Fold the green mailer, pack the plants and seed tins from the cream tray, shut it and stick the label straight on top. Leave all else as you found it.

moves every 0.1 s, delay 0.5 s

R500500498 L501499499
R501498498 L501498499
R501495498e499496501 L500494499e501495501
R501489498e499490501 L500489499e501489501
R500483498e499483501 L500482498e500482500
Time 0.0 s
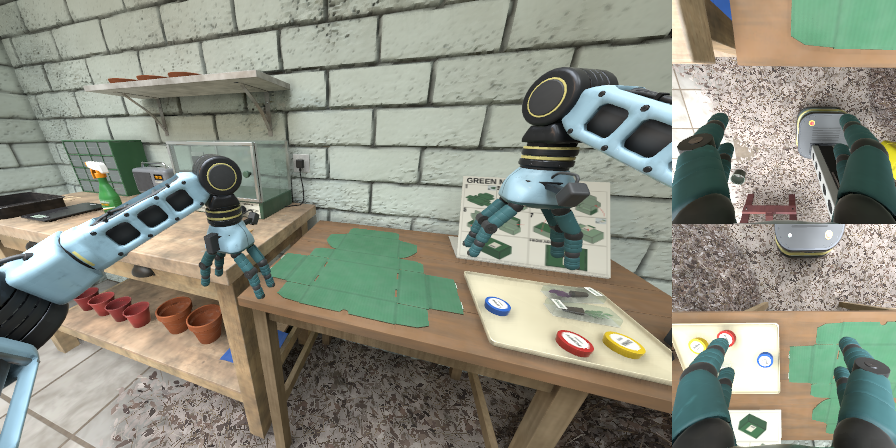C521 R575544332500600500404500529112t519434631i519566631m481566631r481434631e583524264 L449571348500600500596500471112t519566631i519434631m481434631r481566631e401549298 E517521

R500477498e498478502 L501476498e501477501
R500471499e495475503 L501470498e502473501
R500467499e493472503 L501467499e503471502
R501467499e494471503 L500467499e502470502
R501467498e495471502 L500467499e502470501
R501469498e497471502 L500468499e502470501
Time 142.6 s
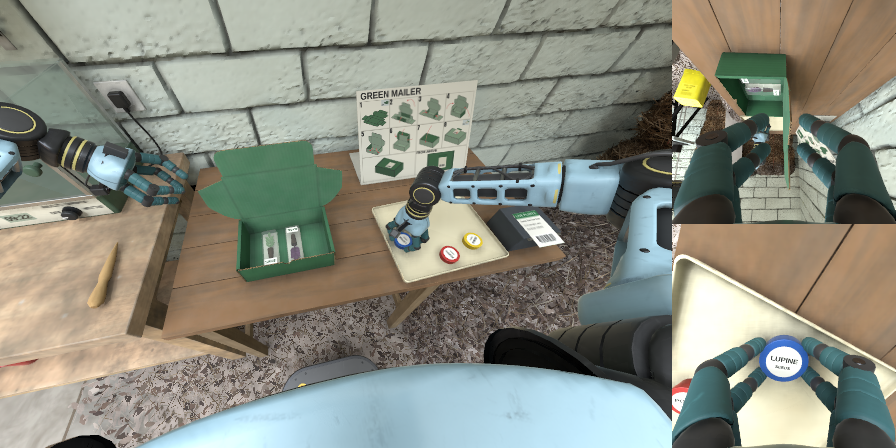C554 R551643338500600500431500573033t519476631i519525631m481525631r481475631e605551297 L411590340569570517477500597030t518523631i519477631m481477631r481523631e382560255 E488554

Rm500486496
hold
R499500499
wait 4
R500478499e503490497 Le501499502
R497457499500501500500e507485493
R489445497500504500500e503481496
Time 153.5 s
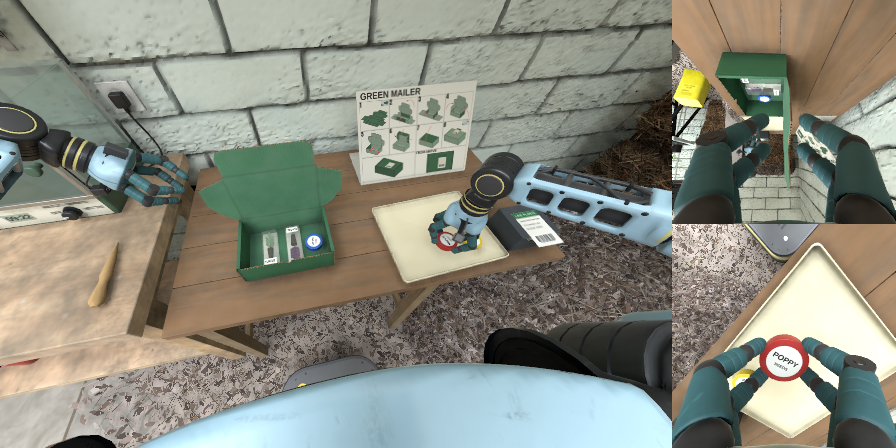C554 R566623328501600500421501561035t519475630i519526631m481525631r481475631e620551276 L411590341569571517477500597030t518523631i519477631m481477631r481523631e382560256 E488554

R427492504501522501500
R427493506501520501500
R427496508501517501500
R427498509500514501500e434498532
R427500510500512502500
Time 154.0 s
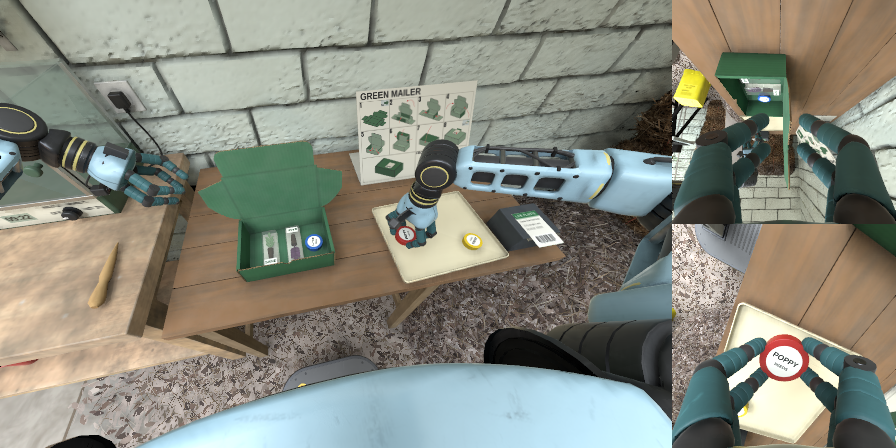C554 R537619329501600500444501583035t519475630i519526631m481525631r481475631e604546298 L411590341569571517477500597030t518523631i519477631m481477631r481523631e382560255 E488554

R427501511501511502500
R430503512501511502500
R437508511501510501500
R454520508501508501500
R472534504e467517501
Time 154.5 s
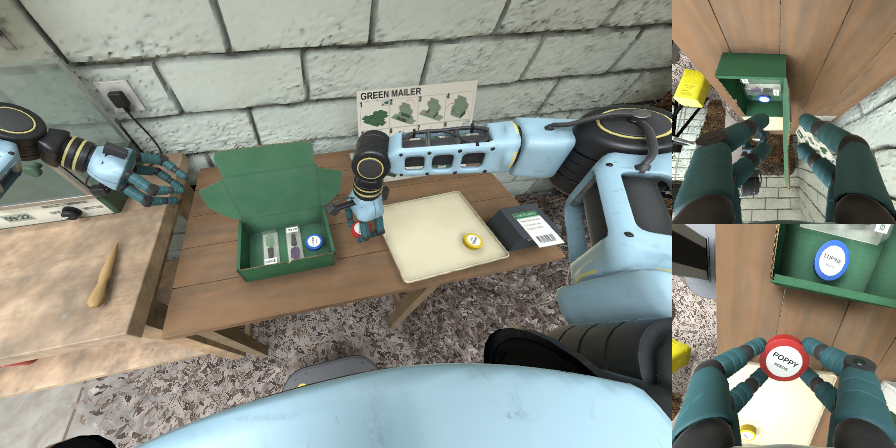C554 R508618333501600499465501594035t519475630i519526631m481525631r481475631e580545313 L411590340569571517477500597030t518523631i519477631m481477631r481523631e382559255 E488554

R488545502
R497548501
R500542500
R501532500t500509498i501485496m501486496r501514496
R501519500t500503499i500495499m500495499r500505499
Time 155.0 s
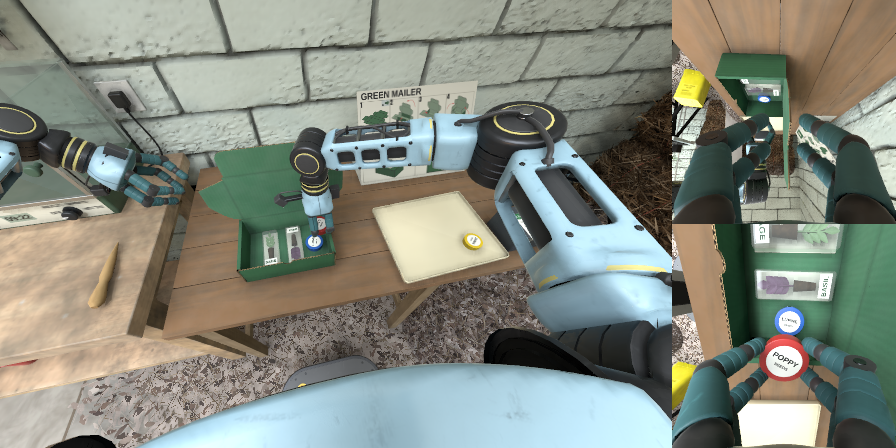C554 R486623337501600499477501597035t519475630i519526631m481525631r481475631e557550316 L411590340569570517477500597030t518523631i519477631m481477631r481523631e382560255 E488554

Rt500499500i500501500m500501500r500499500
Rt500497500i500503500m500503500r500497500
R502500499t500495500i500505500m500505500r500495500
Rt500492500i500508500m500509500r500491500
Rt499492500m500508500
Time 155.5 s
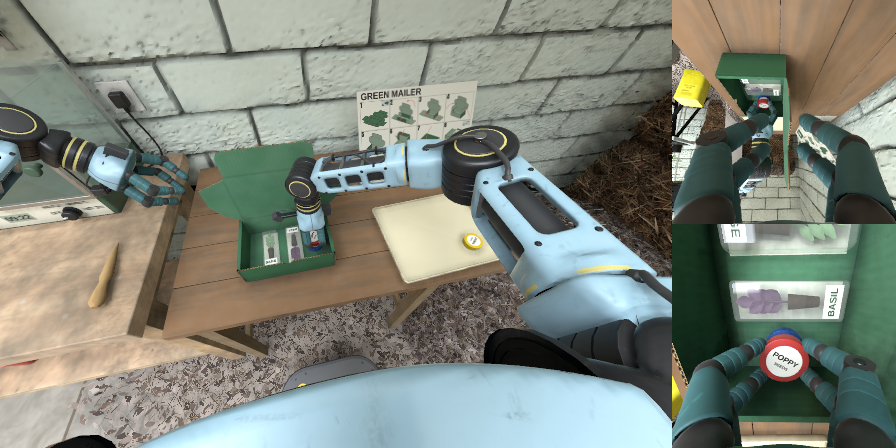C554 R484638337501600499477501597035t519475630i519526631m481525631r481475631e553557316 L411590340569570517477500597030t518523631i519477631m481477631r481523631e382560255 E488554

Rt499496500i500504500m500505500r500495500
hold
hold
hold
hold
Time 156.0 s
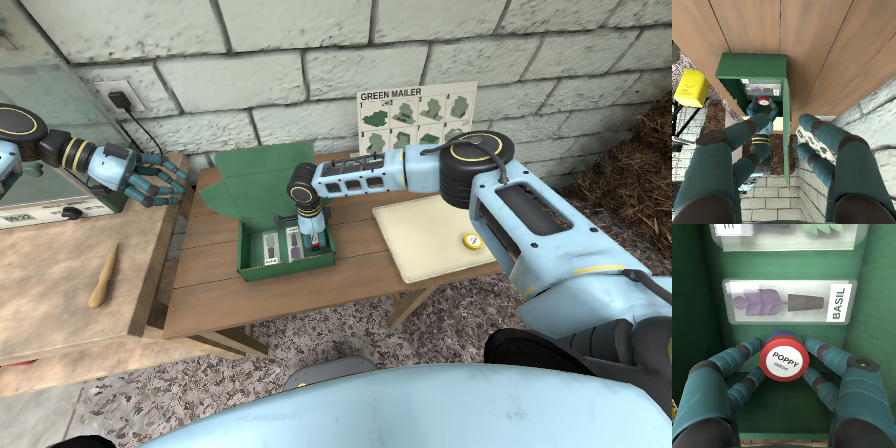C554 R484639337500600500477500597048t519468630i519532631m481531631r481469631e554558316 L411590340569570517477500597030t518523631i519477631m481477631r481523631e382560255 E488554

hold
R502500500
hold
hold
R501499499
R501499499
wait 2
R501477499
R502455499t500499500i500501500m500502500r500498500e507478502
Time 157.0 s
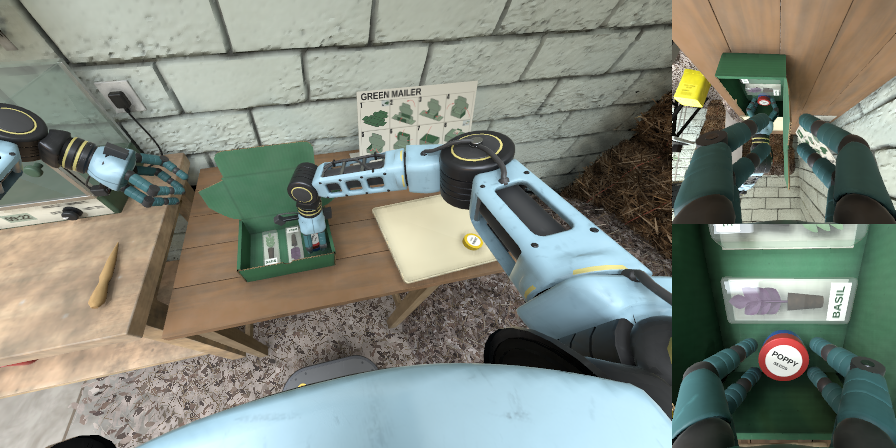C554 R485640337500600500477500597053t518465630i519535631m481535631r481466631e554558316 L411590340569570517477500597030t518523631i519477631m481477631r481523631e382560255 E488554

R509443499e515470502 Le501500502
R519446500e524471500
R537461501i500501500e537479498
R554476502e551486494
R566487502e558490490
R572493502
R573497501499497500500
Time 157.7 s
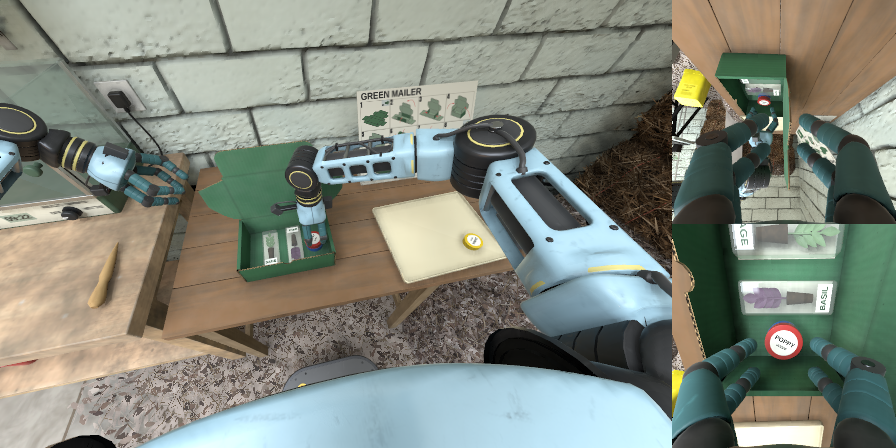C554 R488623337500600501477499597055t518464630i519535631m481536631r481464631e559549317 L411590340569570517477500597030t518523631i519477631m481477631r481523631e382559255 E488554

R574499501499495499500
R574502500499492499500
R574503499499490499500e554502468
R574505499499488499500e549502466
R574505499500488499500
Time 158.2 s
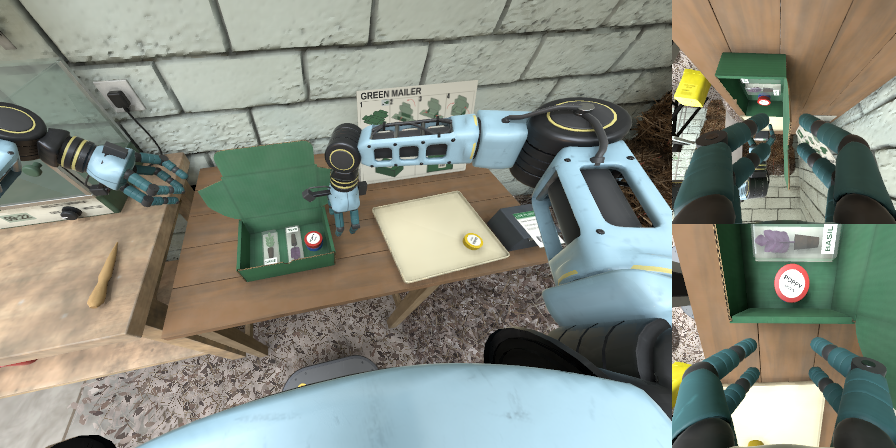C554 R513618339499600501476499597055t518464630i519536631m481536631r481464631e581545312 L411590340569570517477500597030t518523631i519477631m481477631r481523631e382559255 E488554

R574505498500488499500
R574506498500488499500
R574506498500487499500
R574506499499487499500
R574506499499487499500
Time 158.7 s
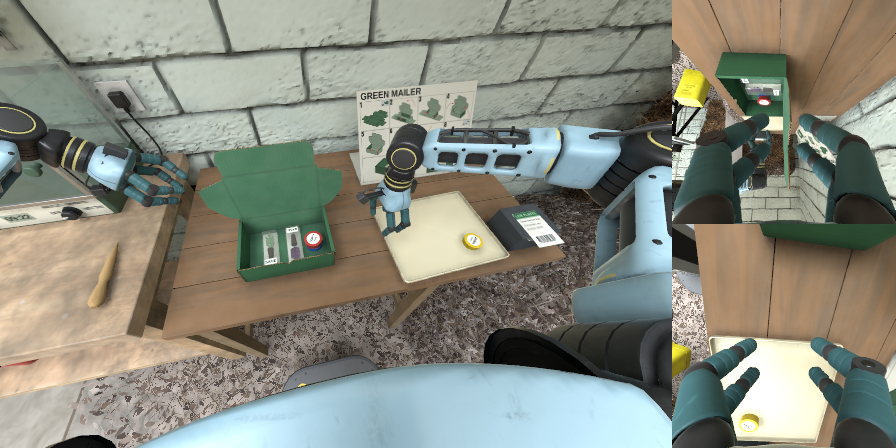C554 R542620339499600500462499593055t518464630i519536631m481536631r481464631e603546299 L411590340569570517477500597030t518523631i519477631m481477631r481523631e382559255 E488554

R574505499500488499500
R574505498500488499500
R575505498500488499500
R574506498500488499500
R570505499500488499500
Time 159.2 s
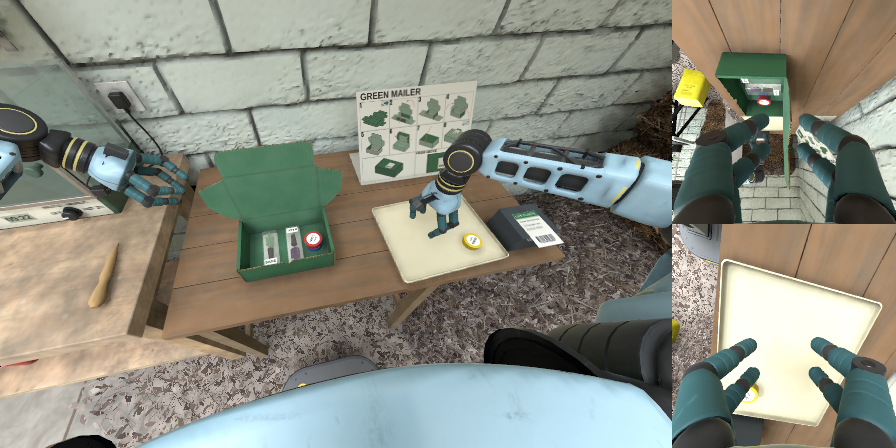C554 R568622339499600500448500585055t518464630i519536631m481536631r481464631e617550282 L411590341569570517477500597030t518523631i519477631m481477631r481523631e382559255 E488554

R551503499500491499500
R530502498
hold
hold
hold
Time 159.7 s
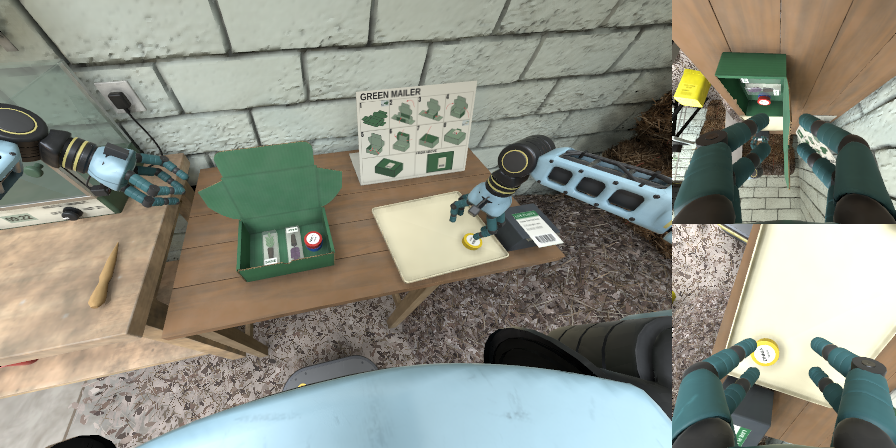C554 R599624340499600500434499575055t518464630i519536631m481536631r481464631e623552269 L411590341569570517477500597030t518523631i519477631m481477631r481523631e381559256 E488554

hold
hold
hold
hold
R499499499
hold
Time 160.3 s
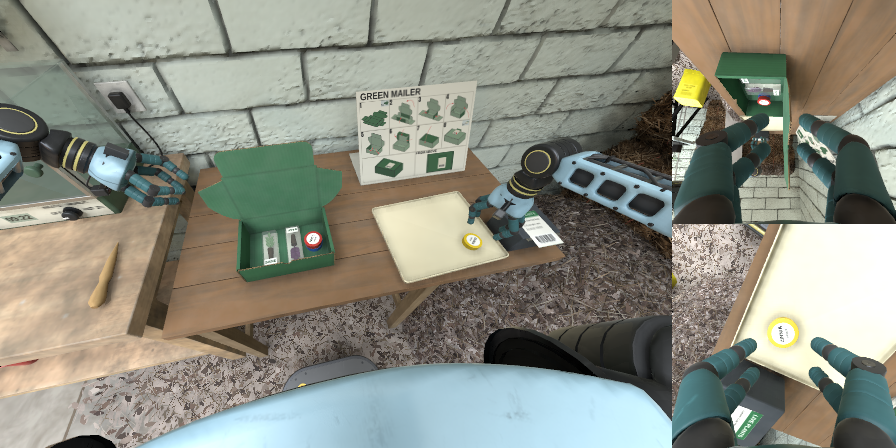C554 R604624339500600500431500573055t518464630i519536631m481536631r481464631e623552267 L411590341569571517477500597030t518523631i519477631m481477631r481523631e381559256 E488554

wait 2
R498518498m500499500r500501500
R497535496
R498545496
R499543497
R500534497
R500525498
R500515498
hold
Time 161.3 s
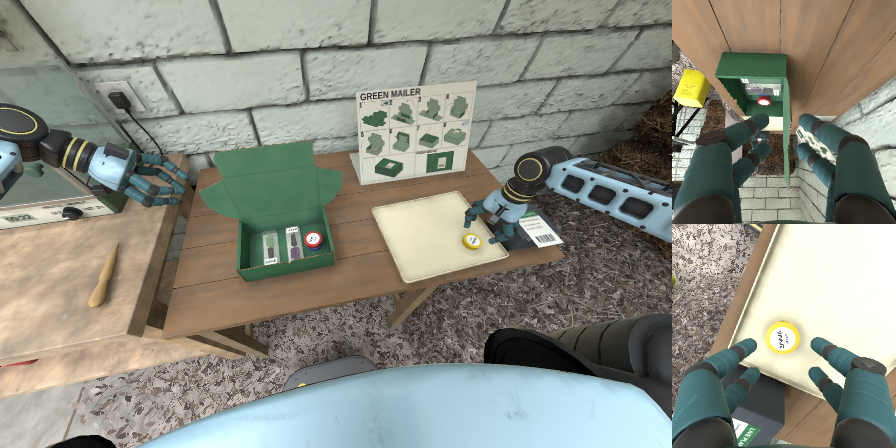C554 R603635339500600499431501573055t518464630i519536631m481536631r481465631e623553269 L411590341569571517477500597030t518523631i519477631m481477631r481523631e381559255 E488554

hold
Rt500505500i500495500m500495500r500505500
hold
Rm500495500r500505500
Rt500504500i500495500m500495500r500505500
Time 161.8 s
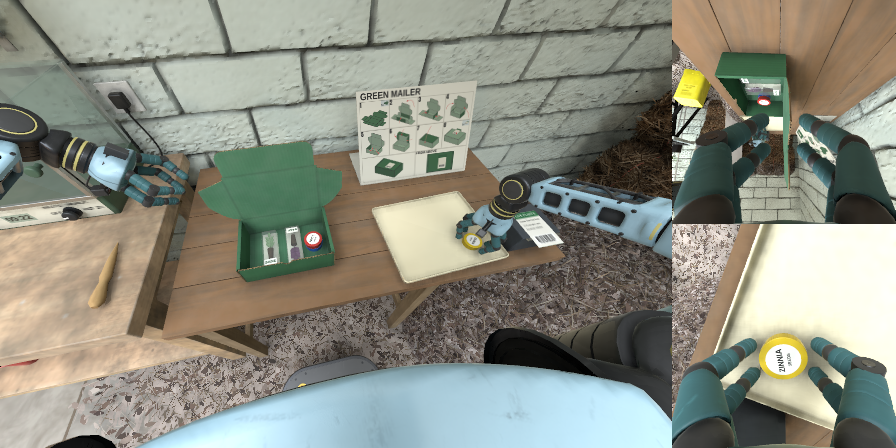C554 R603643338500600500431500573055t518464630i519536631m481536631r481465631e621554272 L411590341569571517477500597030t518523631i519477631m481477631r481523631e381559255 E488554

Rt500504501i500495500m500495500r500505500
Rt500504501i500495500m500495500r500505500
Rt500504500i500495500m500495500r500505500
Rt500502500i500499500m500495500r500505500
Rt500503499i500496499m500496499r500504499
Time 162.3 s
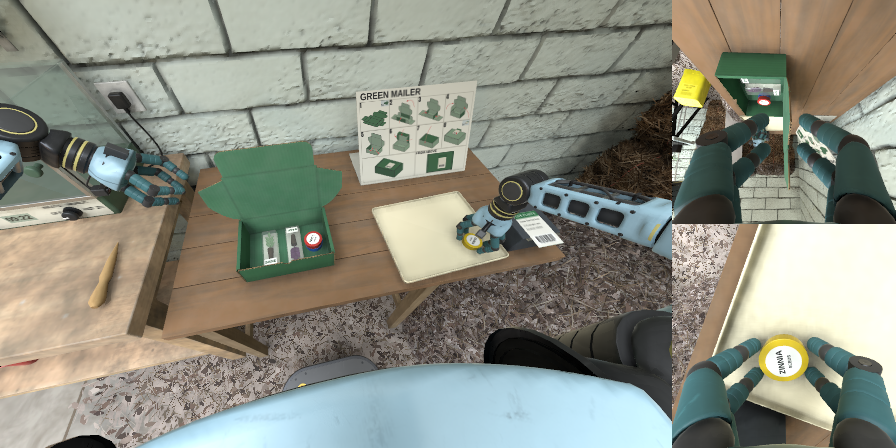C554 R603643338500600500431500573046t518469630i519531631m481531631r481470631e622554272 L411590341569571517477500597030t518523631i519477631m481477631r481523631e381559255 E488554

Rt500508498i500488497m500488497r500512497
Rt500513496i500480494m500481494r500519494
Rt500513497i500480494m500480494r500520494
Rt500512497r500519494
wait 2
R499477499
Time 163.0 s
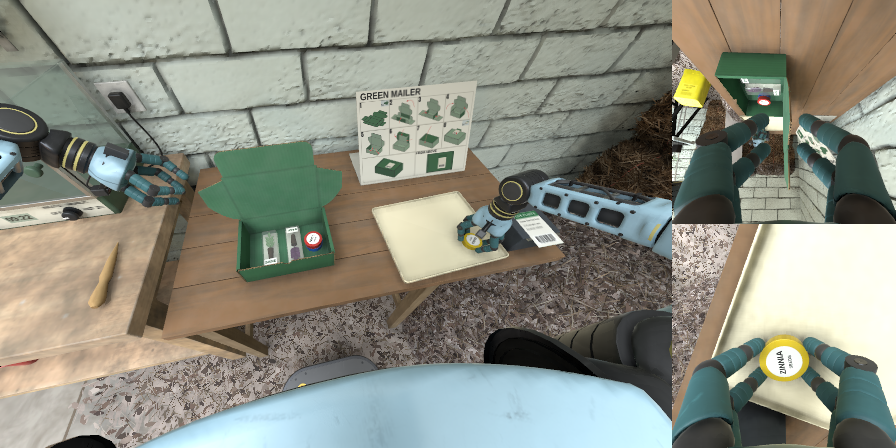C554 R603643338500600500431500573035t518474630i519526631m481525631r481475631e621554272 L411590341569571517477500597030t518523631i519477631m481477631r481523631e381559255 E488554

R496456499
R486446498500502500500
R473451498500504500500
R456465497500506500500
R442477497499508500500
R432486496499510500500
R427490495500510500500
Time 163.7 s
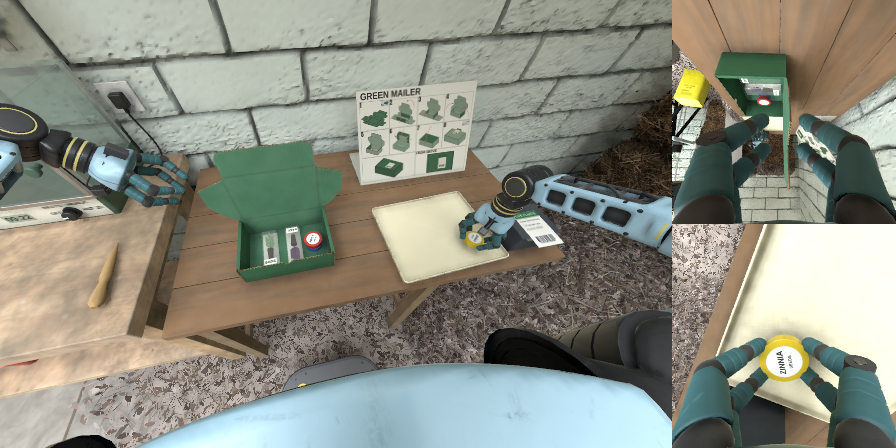C554 R603635338500600500431500573035t519475630i519526631m481525631r481475631e623553268 L411590341569571517477500597030t518523631i519477631m481477631r481523631e381559255 E488554

R425491495500510501500
R425492494500510501500e480496541
R425492494500511501500e476495543
R426492495500511501500e470494545
R426492495500510501500e464495546
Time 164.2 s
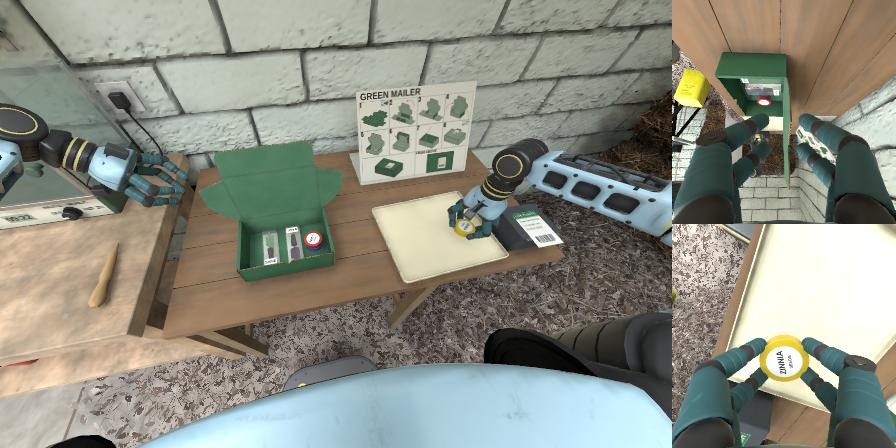C554 R580623337501600500440500580035t519475630i519526631m481525631r481475631e621552274 L411590341569571517477500597030t518523631i519477631m481477631r481523631e382559255 E488554

R426492495500510501500e460494545
R425492495500510501500e456497544
R425493496500510501500e450498542
R425495497500510501500e444500540
R425497499500509501500e440500536
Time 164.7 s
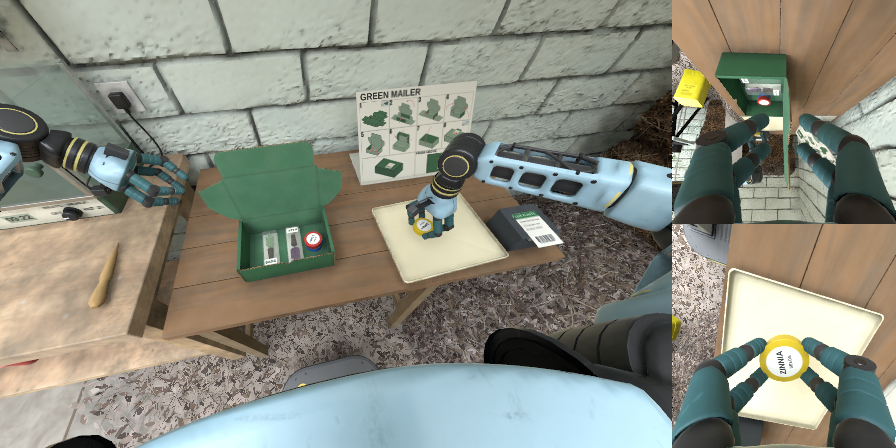C554 R550621336501600500452500588035t519475630i519526631m481525631r481475631e611550291 L411591341569571517477500597030t518523631i519477631m481477631r481523631e382559255 E488554

R425498501500508501500e438500531
R425499503501507501500
R426500504501507501500
R428503504501507501500
R438511503501506501500
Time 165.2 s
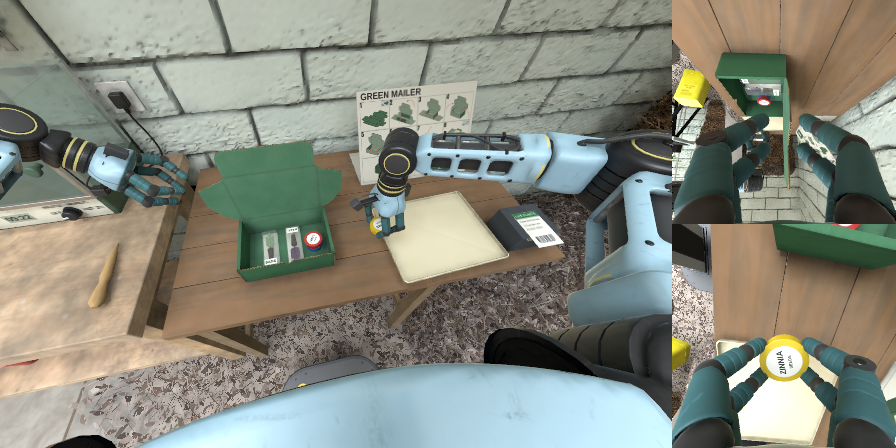C554 R521618335501600500465501594035t519475630i519526631m481525631r481475631e591549308 L411590340569571517477500597030t518523631i519477631m481477631r481523631e382559255 E488554

R452520502501505502500
R471534501
R487542500e481520499
R497540500e488517499
R501531500t500508498i501485496m501486496r501514496
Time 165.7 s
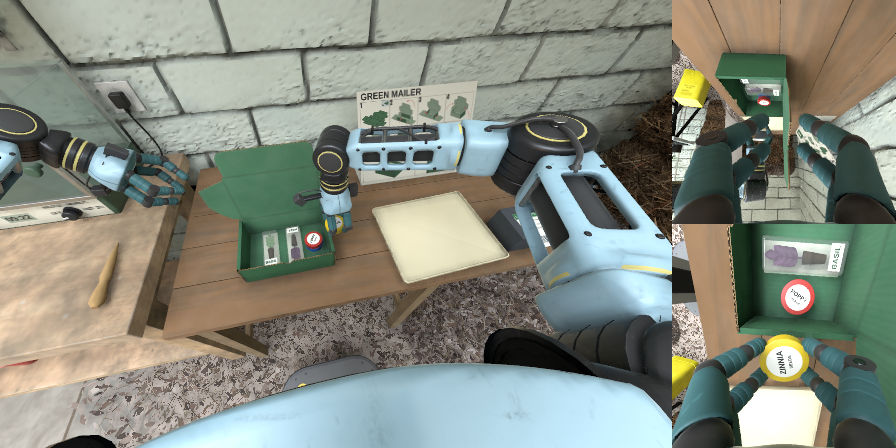C554 R492619337501600499475501597035t519475630i519526631m481525631r481475631e564551316 L411591340569570517477500597030t518523631i519477631m481477631r481523631e382559255 E488554

R502519500t500503500i500495499m500495499r500505499
Rt500499500i500501500m500501500r500499500
Rt500497500i500503500m500503500r500497500
R501500500500500500500t500495500i500505500m500505500r500495500
Rt500492500i500508500m500509500r500491500
